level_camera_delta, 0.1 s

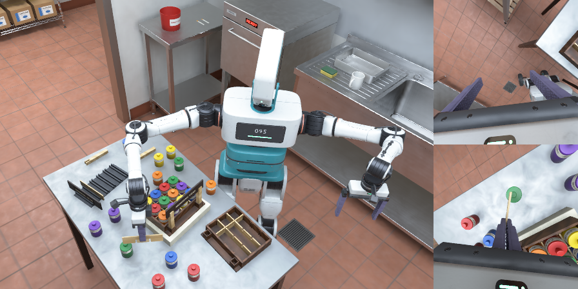R -243 1288 809, 1 99 -16, -11 16 98, 3. L 573 1157 846, 0 100 0, -100 0 9, 128. Base. Camera 1406, 3 69 72, 100 -4 0

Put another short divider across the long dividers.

R562499494496487499497 L500500500 B500500500
